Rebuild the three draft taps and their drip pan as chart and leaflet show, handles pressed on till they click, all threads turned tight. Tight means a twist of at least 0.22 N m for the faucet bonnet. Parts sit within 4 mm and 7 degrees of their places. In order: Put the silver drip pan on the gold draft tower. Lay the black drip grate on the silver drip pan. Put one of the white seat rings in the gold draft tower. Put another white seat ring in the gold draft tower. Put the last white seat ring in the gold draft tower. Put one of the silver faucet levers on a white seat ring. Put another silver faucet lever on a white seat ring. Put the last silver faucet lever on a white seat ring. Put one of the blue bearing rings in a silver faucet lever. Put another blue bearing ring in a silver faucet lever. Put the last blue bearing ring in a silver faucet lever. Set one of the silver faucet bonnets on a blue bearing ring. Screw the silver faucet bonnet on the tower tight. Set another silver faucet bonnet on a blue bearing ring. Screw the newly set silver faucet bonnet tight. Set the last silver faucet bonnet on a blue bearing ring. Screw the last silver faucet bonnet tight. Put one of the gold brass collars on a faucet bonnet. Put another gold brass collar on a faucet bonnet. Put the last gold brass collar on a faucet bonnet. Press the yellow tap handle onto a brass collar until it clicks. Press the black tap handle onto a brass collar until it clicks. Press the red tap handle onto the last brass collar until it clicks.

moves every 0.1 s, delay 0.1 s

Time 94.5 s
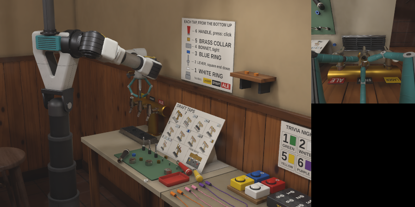C515 R474664880500600500498500600030t500479667i518511667m481511667e490598790

R504509436500509500500
R503514434500510500500
R503518435499510501500
R502520436499510501500
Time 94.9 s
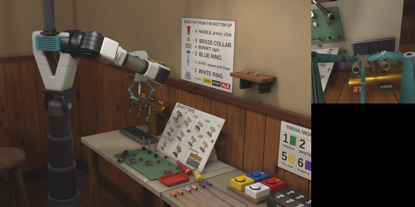C515 R476667858500600501509499600031t500478667i519511668m481511667e500602772

R503521436499510500500
R502521435499510500500
R502521435499510500500
R503521436499510500500
